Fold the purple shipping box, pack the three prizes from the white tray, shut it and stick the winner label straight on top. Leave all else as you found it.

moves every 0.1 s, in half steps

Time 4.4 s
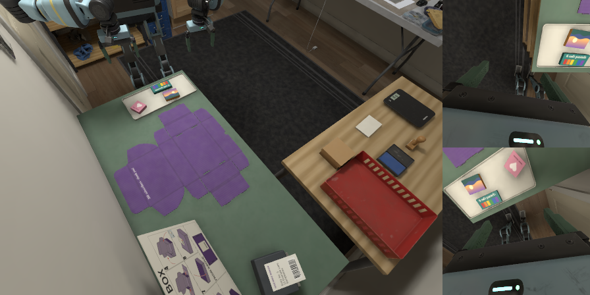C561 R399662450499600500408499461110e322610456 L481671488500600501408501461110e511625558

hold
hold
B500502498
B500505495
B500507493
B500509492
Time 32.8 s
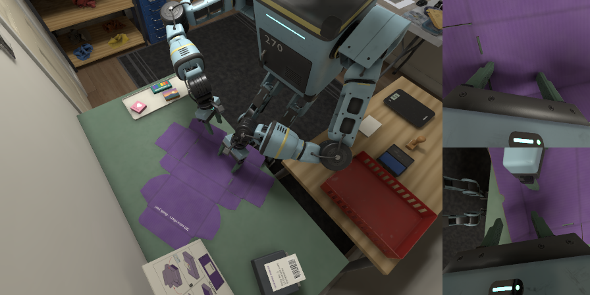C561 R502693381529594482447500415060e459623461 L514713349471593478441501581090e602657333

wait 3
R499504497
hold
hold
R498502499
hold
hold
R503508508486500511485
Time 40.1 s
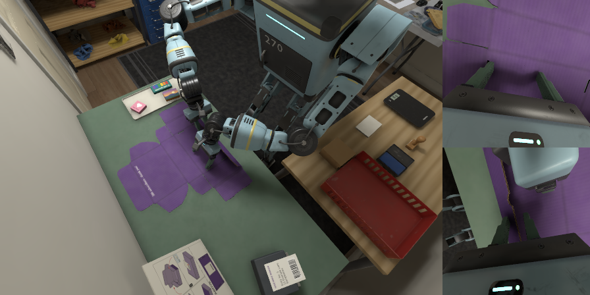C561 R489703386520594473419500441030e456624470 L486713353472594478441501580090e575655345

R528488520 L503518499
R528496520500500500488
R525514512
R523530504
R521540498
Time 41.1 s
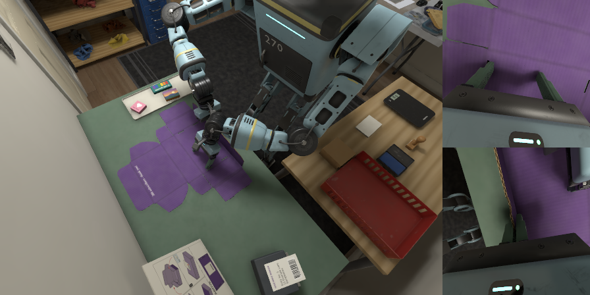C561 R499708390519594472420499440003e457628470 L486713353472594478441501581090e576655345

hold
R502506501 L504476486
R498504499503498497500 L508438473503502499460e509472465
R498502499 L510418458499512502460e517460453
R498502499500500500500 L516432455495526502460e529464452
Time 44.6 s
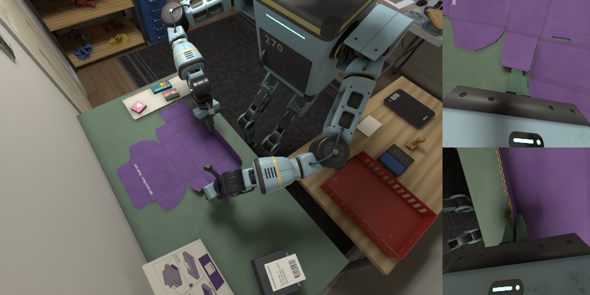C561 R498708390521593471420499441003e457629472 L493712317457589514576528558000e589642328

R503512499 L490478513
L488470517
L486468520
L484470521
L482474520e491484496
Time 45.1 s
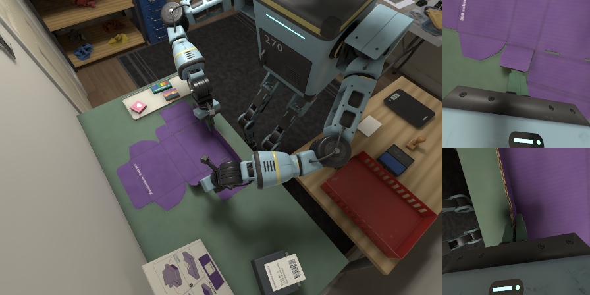C561 R498708390521593471419499441003e457628471 L490705322457589514576528558000e588640326

L480478528
L477478540
L474486547
L469496548
L467510544
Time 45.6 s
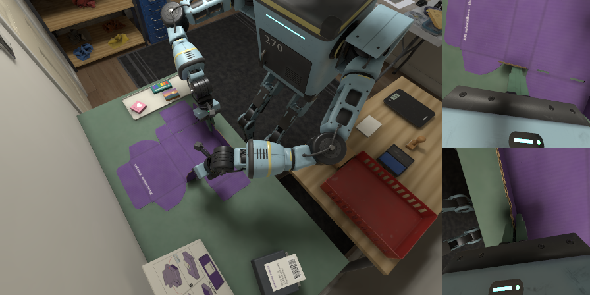C561 R498708390521593471419499441003e457628471 L484700333457589514576528558000e583638328

L466522541
L472532533
L479536526
L485536518
L490536513
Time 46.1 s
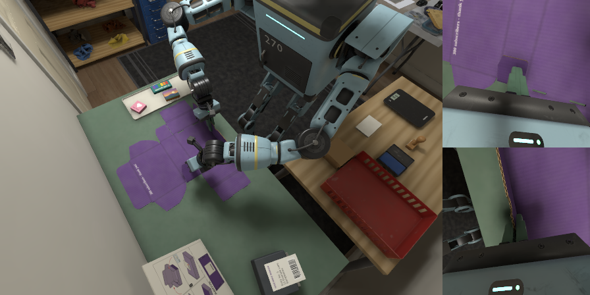C561 R498708390521593471419499441003e457628471 L477708341457589514576528558000e576642335

L493524506
L497512501
hold
hold
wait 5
L505458494500500500530e510476478
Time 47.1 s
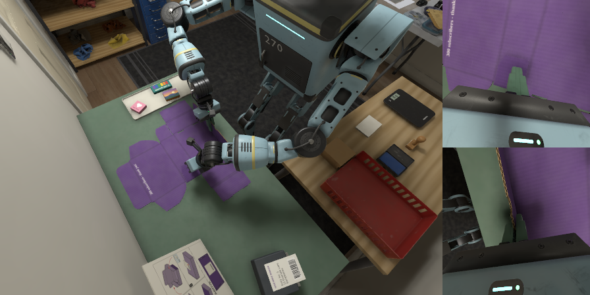C561 R498708390521593471420499441003e457628471 L476711342457589514576528558000e575644336

L515416491e523458460
L531404494501500498500e536454455
L550422505501500494500e543464458
L572452520501500489500e552476462
L592484533502500486500e559490467
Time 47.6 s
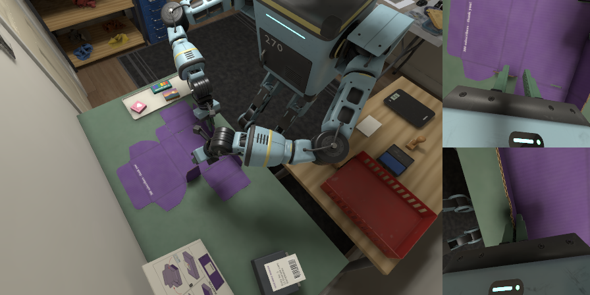C561 R498708389521593471420499440003e457628471 L487691343460591514577526558030e585634325

L601500539503500484500
L603502540502500481500
L601500539501500483500
L601502539503500484500
L602504542504500482500
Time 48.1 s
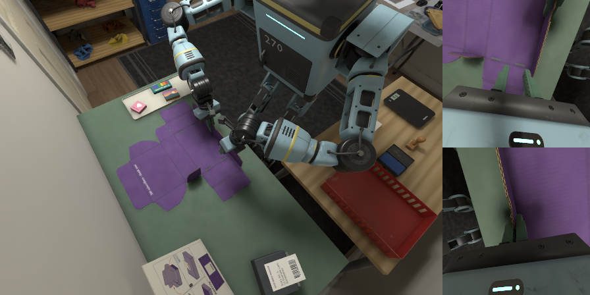C561 R498708389521593471420499440003e457628471 L514690354473595515580513559030e601633319

L602504542502500481500e548490487
L603508540502500481500
L593518536503500484500
L558552522503502488500
L520578500
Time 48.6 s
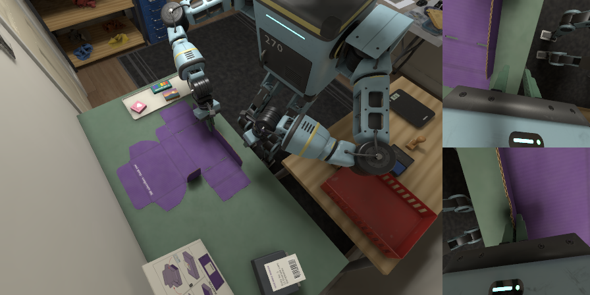C561 R498708389521593471420499441003e457628471 L538695364487598516581501559030e613634318

L490560478501500498500
L474522460
L468502455
L464498459500500500530
L457498474
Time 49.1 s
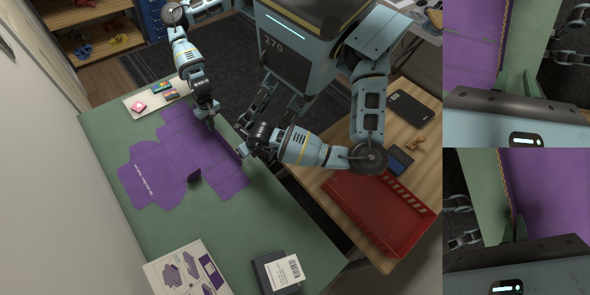C561 R498708389521593471420499441003e457628471 L532703355488598517581500559030e610636319

L451500491500500500535
L451500511e450500508
L452500524500500500497
L455500532
L457500537499500502465
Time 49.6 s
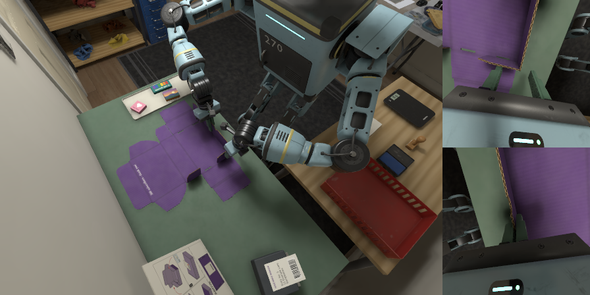C561 R498708389521593471420499441003e457628471 L520703358488598517581500559055e597637322

L462500540
L467502542500500500472
L476502538
L483500527
L493500516
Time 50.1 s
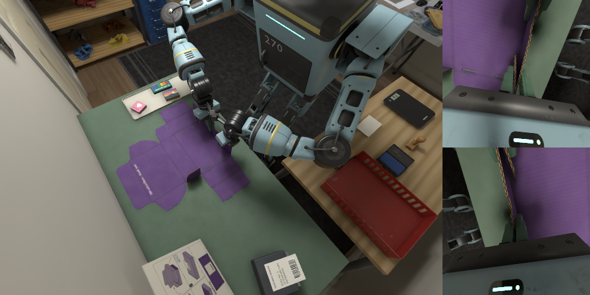C561 R498708389520594471419499441003e457628471 L512703368488598516581500559013e588639326

R502512501 L497500507502500501500
L490492517506500505500
L481484533511500509500
L475480546515500511500
L477480546516502509500
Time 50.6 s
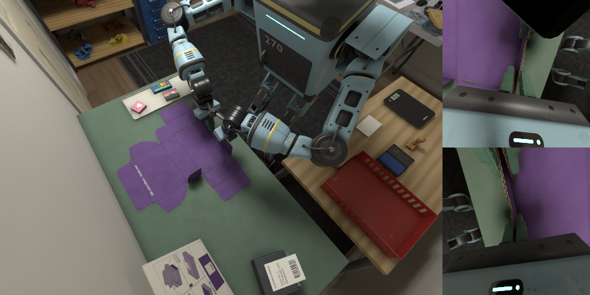C561 R498708389520594471420499440003e457628471 L508700374482596523580501559014e587641327

L488490527511502505500
L495500506
L499520497
L501540498e502510505
L501548498
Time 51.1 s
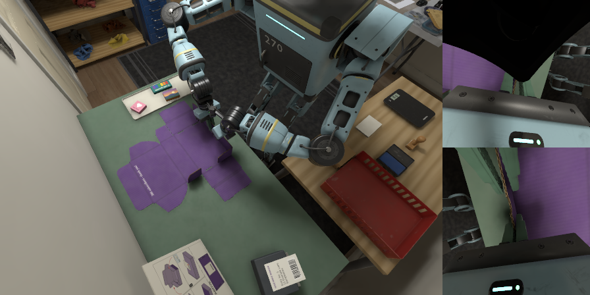C561 R498708389521594472420499440003e457628470 L507703378480594527581500559013e586643329

L500544496
L502528496
L501510498
hold
L498500499500500500487
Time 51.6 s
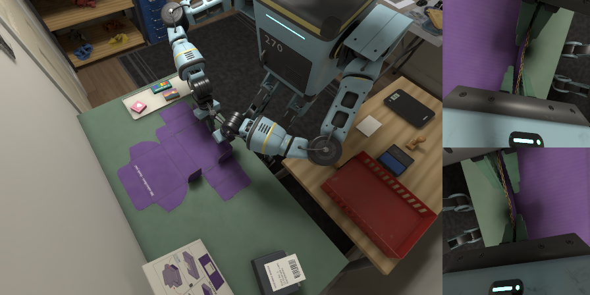C561 R498708389521594472420499440003e457628470 L507709378480594527581500559013e587645330

hold
hold
hold
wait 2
R501512503502498501527 L500506500500500500500
R501506503 L499510497500498500500
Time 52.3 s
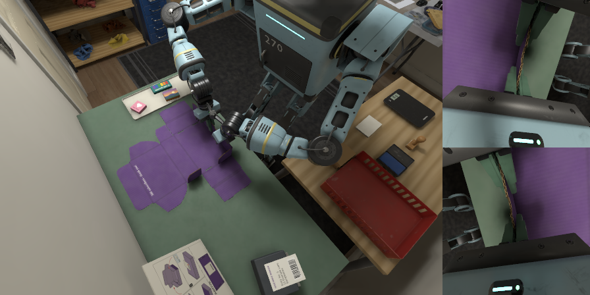C561 R498709390521594472420500440009e457628470 L507709378479594527581501559003e587645330

R499470506
R493432515
R492420527502500501500
R494428541e482452540
R493454563505500502500
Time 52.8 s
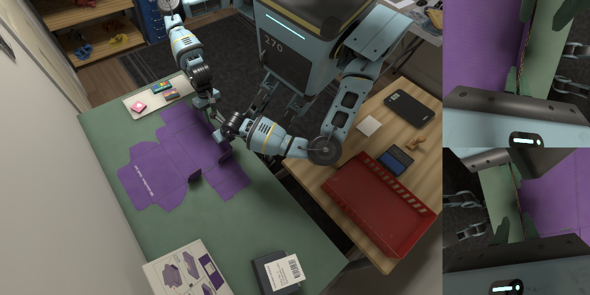C561 R497694396520594473420500440030e454619477 L507709377479594527580500560003e587645330

R491480582510502507500
R492494589510502507500
R492500589510500507500
R491512586510500507500
R491526577508500506500e503498552
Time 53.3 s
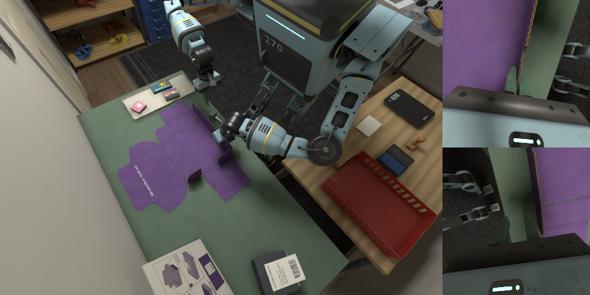C561 R495692419514597481420499440030e452616494 L507709377479594527580500560003e587646330

R488554545505500502500
R484570510
R470552493
R454518486
R447500482
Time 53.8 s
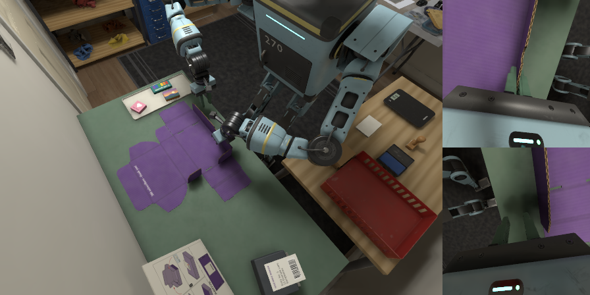C561 R489704423513598483420500440030e453619498 L507709377479594527580500560003e587646330

R451498478500500500530
R463500466
R479500455500500500529e498494457
R495500449e499498449
R509500447499500502490
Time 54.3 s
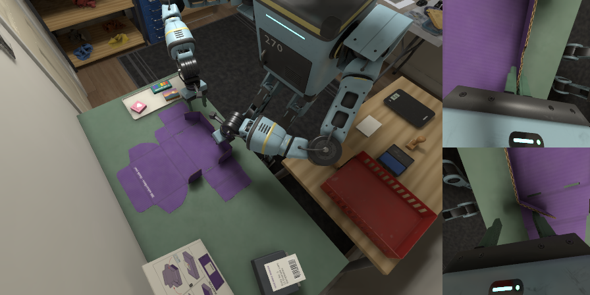C561 R481704414513598484420500440065e452618490 L506709377479594527579501561003e587645330

R520500447
R521500448500500500465
R527500451
R532500455500500500472
R528500467
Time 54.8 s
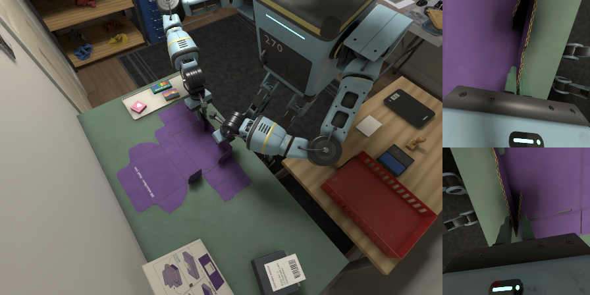C561 R487704401512598484420500440013e454621476 L506709377479594527580501561003e587645330

R523502478
R514502489
hold
R500500500 L502510501
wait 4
R499498502
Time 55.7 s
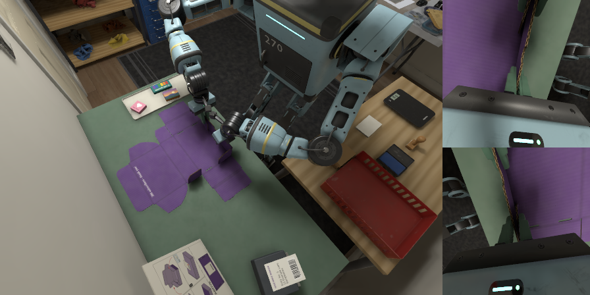C561 R490704398512598483420500440013e455621473 L506709377479594527580501560003e587645330

hold
hold
hold
R500500500500500500515 L501508498501500498500
R499494502 L499506497501498498500
R491460511e491470516 L499504497
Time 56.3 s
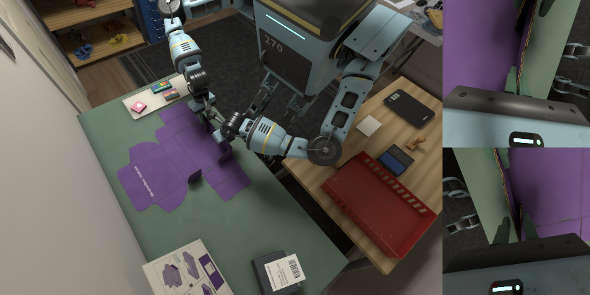C561 R490703398512598483420500440028e455621473 L506709377479594527580500560003e587645330

R478426519e485450533
R454430519495500502500e486456551
R429456516490498502500e490474559
R411488512488498503500e494490557
R400506507484498506472
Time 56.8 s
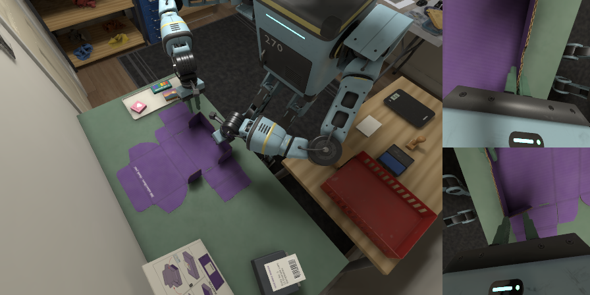C561 R475689402510597477420494440028e452612486 L506709377479594527579500561003e587645330

R398516506484498506500
R399516504484498506500
R399518504483498508500 L501500498504500502500
R399518504483498508500 L503498499506500505500
R398516506483498508500 L503494499508500506500
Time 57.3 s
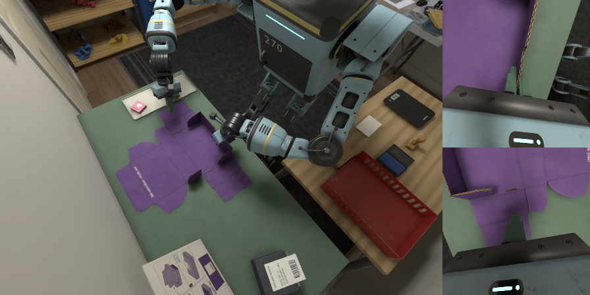C561 R448694404505593463422480440000e452616496 L506708377478593528580501561003e588646330

R402520503484500506500e503514508 L503494499510500507500
R426542488487500505500 L501494498510500507500
R457560474 L501494498510500507500
R483544479497500503500
R496516489
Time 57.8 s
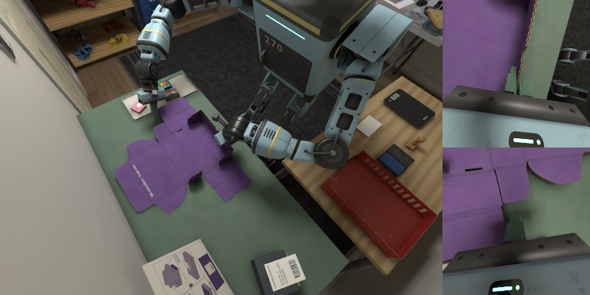C561 R431704401502589455424472442000e453623492 L507707376474590534580500561003e592646328

hold
hold
hold
hold
R501514494
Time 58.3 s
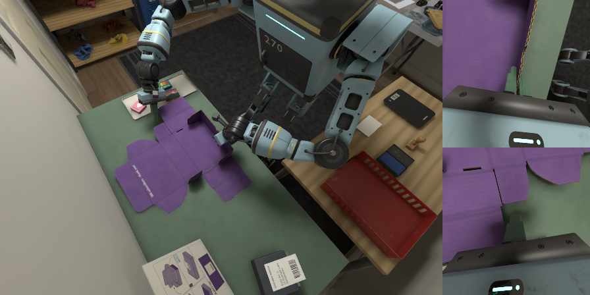C561 R431705400502589454424472442000e453623492 L507707376474590534580500561003e592646328

R500530485
R502538481
R503534479
R511520476
R518506471
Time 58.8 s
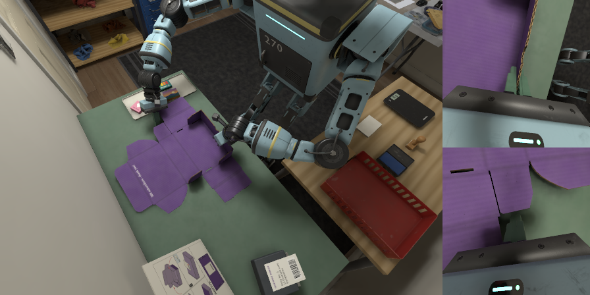C561 R433712395502589454424472442000e455628486 L507707376474590534580500561003e592646328

R515502476e501496478 L499506502500500500500
R508502488 L498510504497500497500
R503500493 L498514504494500495500
R505504494 L498516504494500495500
R505504494 L498518504495500496500
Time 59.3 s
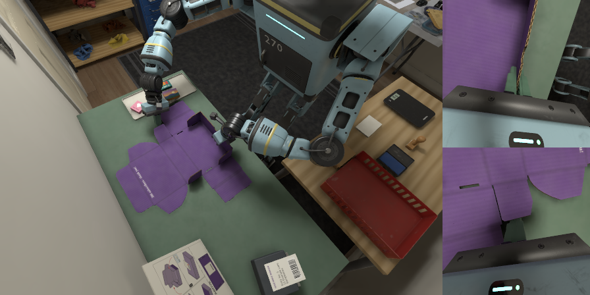C561 R435713392502589454424472442000e455628482 L506708377478594527579501561003e588646330

R507500494 L498518504497500497500
R509486491
R510474487 L501514503
R512468483
R513468482
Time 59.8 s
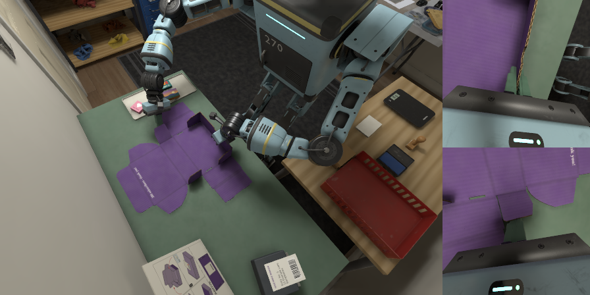C561 R438707389502589454424472442000e455626482 L506709377478594527579501561003e587646330

R516470479
R519476478
R526478472
R534480465e500484476
R539488458e503488464
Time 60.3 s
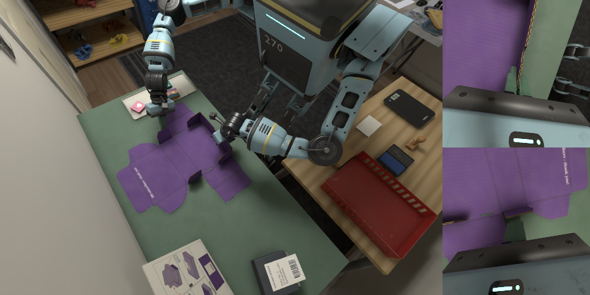C561 R445701381502589454424471442000e454622478 L506709377478594527579501561003e587646330

R535500457
R533516456
R528526458
R524532467
R518534475
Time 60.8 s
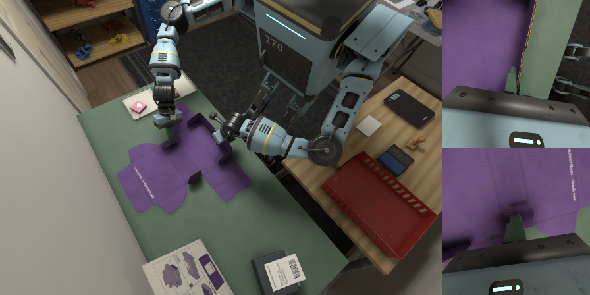C561 R453706371502589454424472442000e457625467 L506709377478594527579501561003e587646330

R513536482
R508532486
R503520493
hold
hold
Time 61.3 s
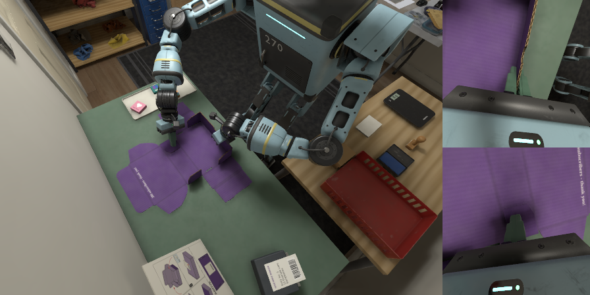C561 R455711369502589454424471442000e460629464 L506709377478594527579501561003e587646330

R497460501501500498534e488470508
R496420505e477448516
R489408506503508499500
R487428509504518495500
R484454506509538491500
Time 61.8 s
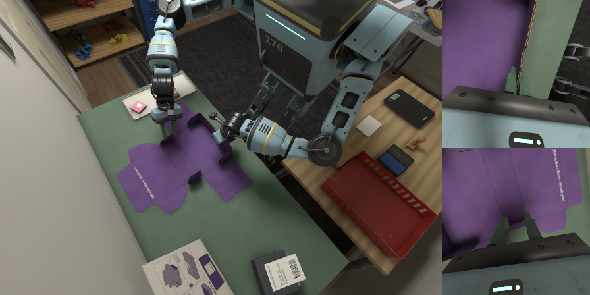C561 R452693370499590456417475450034e456619467 L506709377478594527579501561003e587646330

R484480506515556487500
R485494504516566483500e506482472
R482496505516568483500e508484468
R481496507516566483500e510488467
R481496507516566483500
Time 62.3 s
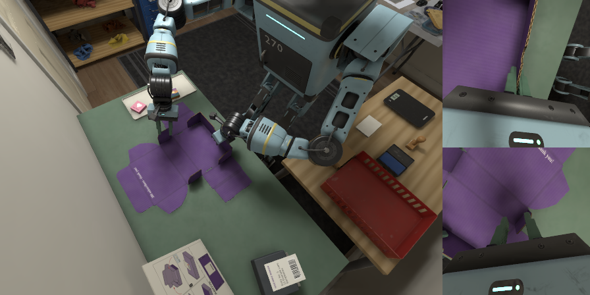C561 R448691372491596473400492505034e457614461 L506709377478594527579501561003e587646330

R480496506516568485500
R481500507517566486500
R481498507516566483500
R480498506516566483500
R480498506516566483500
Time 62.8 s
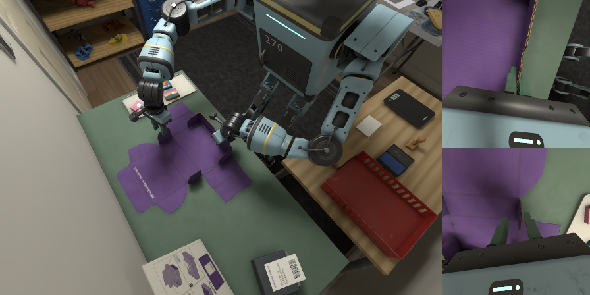C561 R443690374496600494422501562034e462615451 L506709377478594527579501561003e587646330

R482502505515562487500e524504456
R488526503510538492500
R493550501503512497500
R497564501
R498560499499500502466
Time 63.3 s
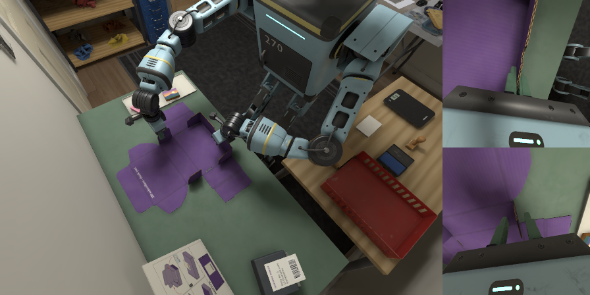C561 R441701375500600500439500579032e468621443 L506709377478594527579501561003e587646330

R501538498
hold
hold
hold
hold
R498496504493500510500
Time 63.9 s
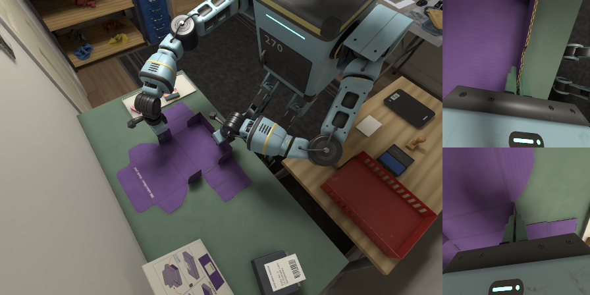C561 R441704375500600500439500579002e470624442 L506709377478594527579501561003e587646330

R503492508486500520507
R507488510482500525500e455464561
R508488510481500527500 L502514501499500497500
R510488511480500528500 L502514501
R514490513479500528500
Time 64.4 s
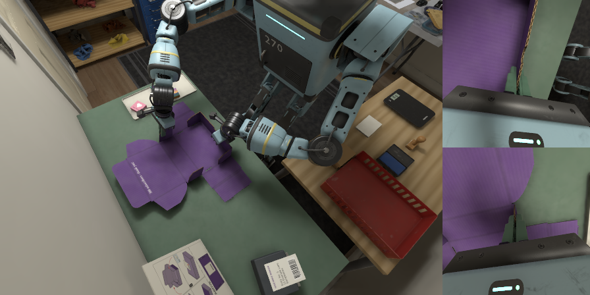C561 R443700376478596484439499579003e459616456 L506709377478594527580501560003e587646330

R516492514479500528500
R518494515479498528500
R518496515479498528500
R519498515481498527500e495506522
R519500515481498527500e497512516
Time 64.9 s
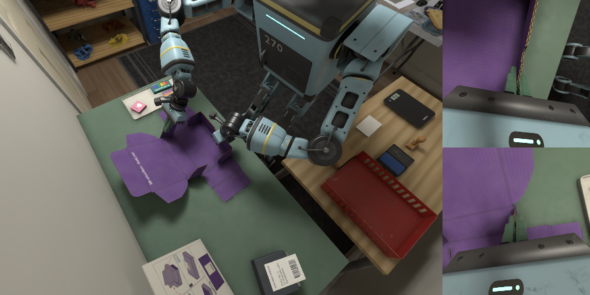C561 R447698380453581465439500580003e456615465 L506709377479594528580501560003e587646330

R522500514482498525500
R525504518484498521500
R527504519485498518500
R530510520491498511500
R532514521
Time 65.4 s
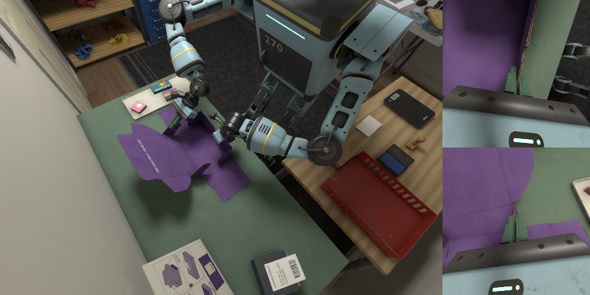C561 R452697384439564453439501579003e456622469 L506709377479594528580501560003e587646330

R532518521503498499500e502510501
R532524521e503510499
R530530520e503514499
R528532520
R525536518
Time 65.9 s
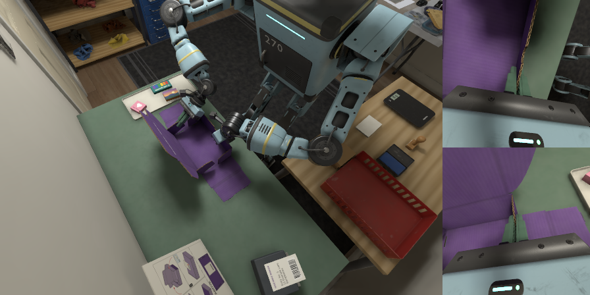C561 R459701389438563452439501580003e456625470 L506709377479594527580501560003e587646330

R521538516
R517534512
hold
hold
R504514502503500497490 L499514497499496497522
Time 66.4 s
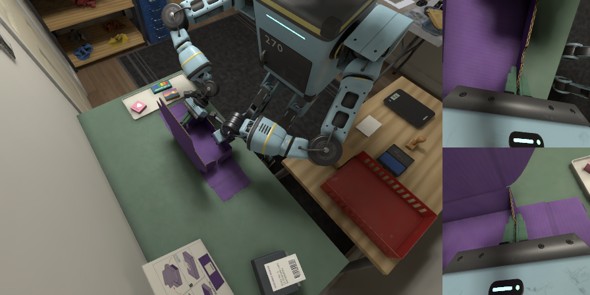C561 R462705391439563452439501579003e457628470 L506709377479594527580501560003e587646330

hold
hold
L497502501
L501492503500500500500
L509458509
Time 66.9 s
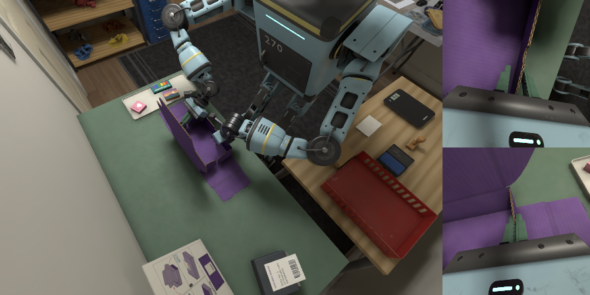C561 R462705391439563453439501580002e457628470 L506710377479594527579500561025e587646330

L519422511
L524406509e511456472
L530412503500496500500
L535442481502474501500
R500514504503500499500 L538476460505448502500
